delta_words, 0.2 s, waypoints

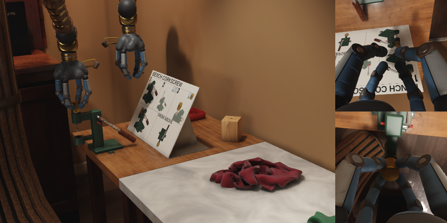R -394 488 1761, 0 100 0, -22 0 -98, 30, tips 0 -27 178, 25 0 178, 0 22 178, -24 -1 179. L -174 420 1960, 0 100 0, -91 0 41, 29, tips 0 24 179, 24 0 179, 0 -24 178, -25 0 179. Base. Camera 699, -1 29 96, 100 5 0

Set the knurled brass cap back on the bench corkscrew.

R right 1 down 1 cw 24 close 15t502519490i476493486m502490495r518495491 L right 0 open 1t500500500i500500500m500500500r500500500 B500500500
